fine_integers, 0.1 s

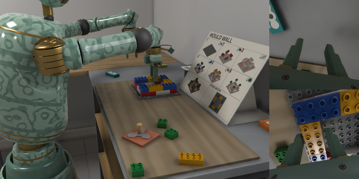R 592 22 52, 0 0 -100, -13 -99 1, 41. L 576 284 111, 0 -1 -100, 99 -14 0, 41. Base. Camera 63 -1149 459, 32 88 -34, 93 -35 -3
59242,2238,5233,31301,-2036,-46,4145,57556,28389,11147,23608,20596,-40,4147,0,0,0

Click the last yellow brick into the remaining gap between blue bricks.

59205,2199,5869,31291,-2024,-52,4145,57531,28386,11159,23607,20595,-33,4147,-18,1,0
